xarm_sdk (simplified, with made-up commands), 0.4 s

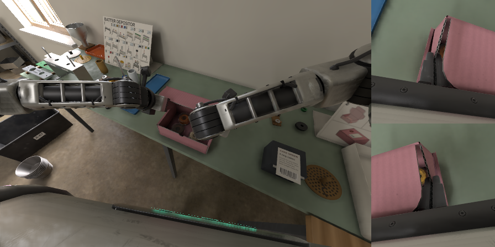R 405 -48 167, 63 -20 -75, -32 -95 -2, 2. L 464 157 167, 64 -17 -75, -23 -97 2, 2. Base. Head 9 54. Camera 113 11 536, 58 9 -81, 15 -99 0
right.set_servo_cartesian([404.7, -47.9, 167.1, -178.7, -41.1, -19.7])
right.set_gripper_position(15)
left.set_servo_cartesian([464.4, 156.6, 166.9, 178.4, -41.2, -12.3])
left.set_gripper_position(15)
base.move(0.0, 0.0, 0.0)
head.move(8.9, 53.8)

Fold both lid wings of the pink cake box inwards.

right.set_servo_cartesian([384.2, -41.7, 132.7, -176.6, -57.6, -21.5])
right.set_gripper_position(3)
left.set_servo_cartesian([444.4, 162.9, 133.0, 176.0, -57.9, -10.4])
left.set_gripper_position(4)
base.move(-0.1, 0.0, 0.0)
